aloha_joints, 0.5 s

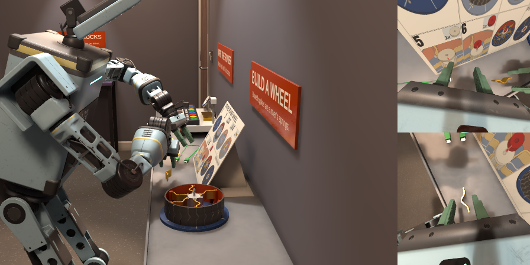R joints 57 2 -66 100 -140 81 -3, 362 154 63, 8 50 -86, 98 -18 -1, 39. L joints 93 80 -101 128 -131 38 36, 437 305 109, 54 -30 -79, -48 -88 0, 47. Torso joints 467. Camera 496 -1443 630, -1 96 -27, 100 1 0
[1.630, 1.397, -1.758, 2.241, -2.290, 0.671, 0.633, 0.43, 0.996, 0.026, -1.157, 1.743, -2.435, 1.406, -0.049, 0.35, 0.467]

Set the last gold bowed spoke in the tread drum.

[1.584, 1.507, -1.710, 2.036, -2.172, 0.583, 0.587, 0.55, 1.002, 0.003, -1.168, 1.715, -2.434, 1.400, -0.058, 0.35, 0.467]
